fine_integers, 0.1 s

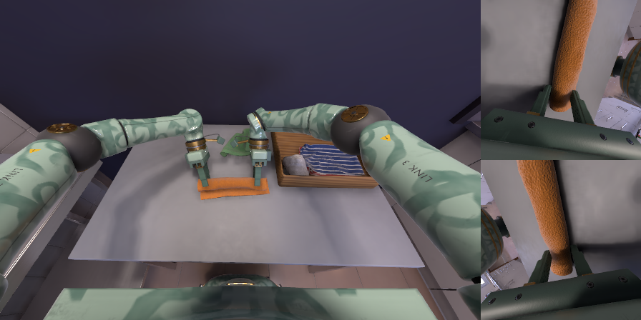R 459 -59 827, -58 2 -81, 81 1 -58, 38. L 456 126 828, -56 -18 -81, -82 -2 57, 38. Base. Head 0 52. Camera 153 0 1338, 61 0 -79, 0 -100 0
45877,-5948,82686,-18575,-18642,5782,3818,45557,12554,82783,18771,-17396,-4044,3833,0,0,0,3,9076

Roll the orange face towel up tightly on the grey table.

45342,-5941,82234,-18498,-18536,5893,3669,44784,12499,82214,18685,-17227,-4373,3524,12,-2,0,21,9068
